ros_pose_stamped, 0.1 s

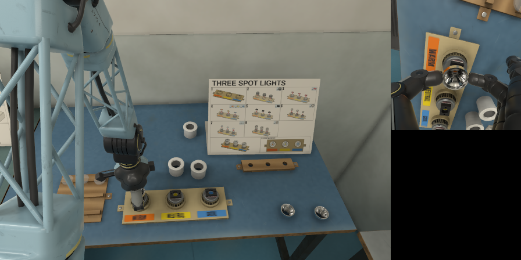R 472 -62 70, 3 0 -100, 99 16 3, 40, tips 0 -34 158, 30 99 175, 0 30 160, -30 99 175. Base. Camera -16 -194 873, 69 -7 -72, -8 -100 2
pose: {position: {x: 0.4721, y: -0.0624, z: 0.0702}, orientation: {x: 0.646, y: 0.763, z: 0.011, w: 0.011}}
gripper: {position: 0.0401}
thumb: {thumb_x: 0.0000, thumb_y: -0.0336, thumb_z: 0.1576}
index: {index_x: 0.0303, index_y: 0.0985, index_z: 0.1754}
middle: {middle_x: 0.0000, middle_y: 0.0298, middle_z: 0.1598}
ring: {ring_x: -0.0303, ring_y: 0.0994, ring_z: 0.1749}
base: {forward: 0.0000, left: 0.0000, turn_left: 0.000}

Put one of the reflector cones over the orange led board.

pose: {position: {x: 0.4721, y: -0.0625, z: 0.0651}, orientation: {x: 0.646, y: 0.763, z: 0.011, w: 0.011}}
gripper: {position: 0.0255}
thumb: {thumb_x: 0.0000, thumb_y: -0.0287, thumb_z: 0.1554}
middle: {middle_x: 0.0000, middle_y: 0.0216, middle_z: 0.1573}
ring: {ring_x: -0.0303, ring_y: 0.0992, ring_z: 0.1750}
base: {forward: -0.0001, left: 0.0000, turn_left: 0.000}
